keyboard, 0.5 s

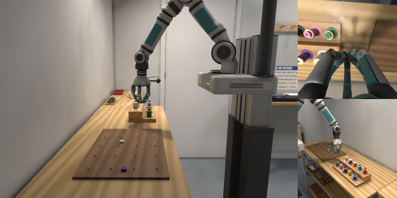R -40 250 1329, 0 100 -1, -77 0 -64, 16, tips 0 -15 146, 14 -4 146, 9 13 147, -10 13 147, -15 -5 146. Base. Camera 396, 0 18 98, 100 -1 0

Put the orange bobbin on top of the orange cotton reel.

> a21 r23 w118 x15
